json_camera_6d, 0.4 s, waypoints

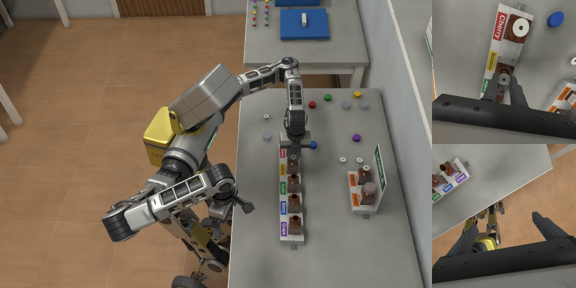R 29 222 1310, 8 64 76, -38 73 -57, 110. L 300 45 1700, 7 64 76, 100 -2 -8, 23. Base. Camera 1469, -8 -64 -76
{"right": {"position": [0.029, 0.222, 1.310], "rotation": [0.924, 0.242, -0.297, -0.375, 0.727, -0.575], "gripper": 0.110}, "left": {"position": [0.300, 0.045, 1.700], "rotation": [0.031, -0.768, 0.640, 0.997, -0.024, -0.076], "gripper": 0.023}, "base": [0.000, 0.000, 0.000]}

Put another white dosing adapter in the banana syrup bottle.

{"right": {"position": [0.029, 0.222, 1.310], "rotation": [0.924, 0.242, -0.297, -0.375, 0.727, -0.575], "gripper": 0.110}, "left": {"position": [0.299, 0.045, 1.700], "rotation": [0.031, -0.768, 0.640, 0.997, -0.023, -0.076], "gripper": 0.038}, "base": [0.000, 0.000, 0.000]}
